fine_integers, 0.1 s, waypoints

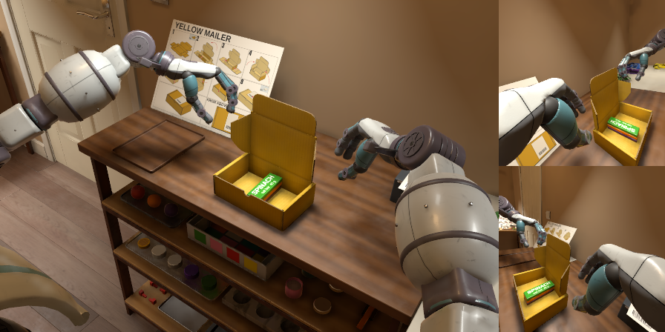R 859 -191 1023, 1 52 -85, 82 48 31, 41, tips 22 27 153, 30 89 154, 6 88 155. L 870 175 1022, -1 -51 -86, -79 53 -30, 42, tips 22 -26 154, 30 -89 155, 6 -89 155. Base. Camera 56 -507 1624, 66 47 -59, 59 -81 1
85903,-19070,102265,-13075,-24910,-7074,4109,2153,2709,15346,3022,8868,15429,616,8848,15459,87010,17496,102152,12404,-25207,6902,4211,2151,-2646,15372,3020,-8886,15473,595,-8907,15450,0,0,0

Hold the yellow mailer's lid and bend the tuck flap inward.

87118,-18190,100765,-14562,-22336,-7676,4066,2178,2761,15324,3019,8889,15433,622,8826,15439,88001,16980,100652,14045,-22605,7470,4283,2135,-2519,15372,3042,-8921,15478,594,-8899,15384,17,-9,-1
